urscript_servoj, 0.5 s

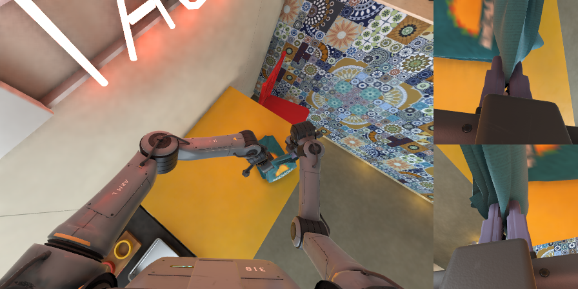R joints 6 9 7 92 -24 -109 -104, 427 -370 957, -18 -24 -95, 86 44 -27, 10. L joints 61 -9 -103 66 -43 -10 97, 367 -240 954, -4 -48 -88, -86 -43 28, 9. Torso joints 621. Base. Camera 212 2 1725, 31 1 -95, 3 -100 0
servoj([0.1106, 0.1546, 0.1302, 1.6005, -0.4191, -1.8983, -1.8086]) # right
rq_move(229) # right
servoj([1.0734, -0.1649, -1.8032, 1.1464, -0.7531, -0.1794, 1.6953]) # left
rq_move(232) # left
set_torso([0.621])
set_base([0.000, 0.000, 0.0000])

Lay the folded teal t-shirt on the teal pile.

servoj([0.2290, 0.1719, 0.0276, 1.3902, -0.4004, -1.8472, -1.7471]) # right
rq_move(236) # right
servoj([1.0568, -0.1780, -1.8109, 0.9707, -0.7514, -0.0295, 1.5975]) # left
rq_move(239) # left
set_base([0.000, 0.000, -0.0002])
